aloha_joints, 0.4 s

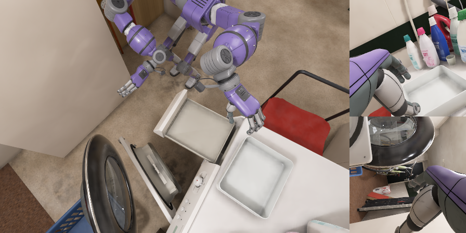R joints 140 -12 -117 90 -153 96 -106, 614 116 789, 65 -52 -55, 76 50 43, 96, tips 15 -12 123, 21 106 124, 4 106 125, -13 107 122. L joints 15 120 41 69 54 -93 81, 515 653 1079, 18 36 -91, 4 -93 -36, 51, tips 15 -14 124, 21 -80 125, 4 -80 125, -12 -81 122. Torso joints 195. Camera 780 627 1691, -22 -23 -95, -67 74 -2
[0.269, 2.087, 0.708, 1.204, 0.936, -1.624, 1.407, 0.53, 0.015, -0.014, 0.124, 0.021, -0.080, 0.125, 0.004, -0.080, 0.125, -0.012, -0.081, 0.122, 2.437, -0.212, -2.050, 1.563, -2.674, 1.678, -1.845, 1.00, 0.015, -0.012, 0.123, 0.021, 0.106, 0.124, 0.004, 0.106, 0.125, -0.013, 0.107, 0.122, 0.195]

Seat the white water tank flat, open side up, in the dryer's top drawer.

[0.361, 2.065, 0.703, 1.238, 0.921, -1.653, 1.387, 0.54, 0.015, -0.013, 0.124, 0.021, -0.080, 0.125, 0.004, -0.080, 0.125, -0.012, -0.081, 0.122, 2.512, -0.217, -2.044, 1.611, -2.640, 1.712, -1.827, 1.00, 0.015, -0.012, 0.123, 0.021, 0.106, 0.124, 0.004, 0.106, 0.125, -0.013, 0.107, 0.122, 0.154]
